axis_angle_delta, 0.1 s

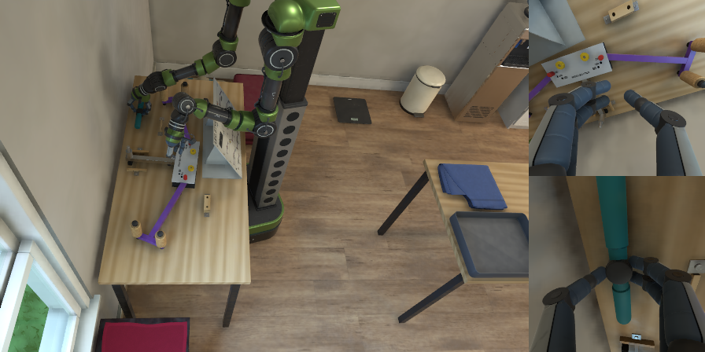R 533 -276 842, 16 -5 -99, -95 27 -17, 27, tips 0 -21 144, 12 24 147, -12 22 146. L 445 229 1098, 0 -1 -100, 67 74 -1, 18, tips 0 18 145, 12 -17 146, -12 -17 147. Base. Camera 625 1260 2446, -30 -51 -81, -94 32 15

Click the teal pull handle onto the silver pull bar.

right position: 0.1 1.1 4.4; gripper: 1.1; thumb: 0.0 2.2 -0.9; index: 0.0 -2.2 -0.8; middle: 0.0 -1.9 -0.7
left position: 0.0 0.0 0.0; gripper: 1.8; thumb: 0.0 0.0 0.0; index: 0.0 0.0 0.0; middle: 0.0 0.0 0.0
base: 0.0 0.0 0.0
